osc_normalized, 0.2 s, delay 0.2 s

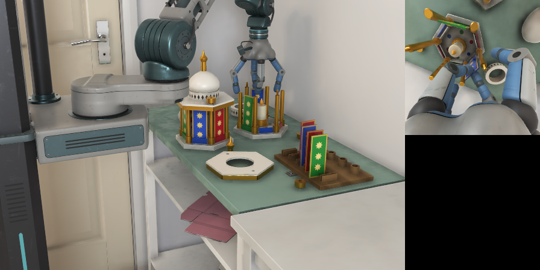R 600 208 884, -1 -1 -100, 25 97 -1, 1, tips 0 -11 158, 64 0 158, 0 8 157, -64 0 157. Base. Camera -173 -1286 1304, 34 88 -33, 93 -37 -1

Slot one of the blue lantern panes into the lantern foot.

[0.000, 0.000, 0.000, 0.000, 0.000, 0.000, 0.96, 0.000, -0.021, 0.007, 0.000, 0.000, 0.000, 0.000, 0.020, 0.007, 0.000, 0.000, 0.000, 0.000, 0.000, 0.000]
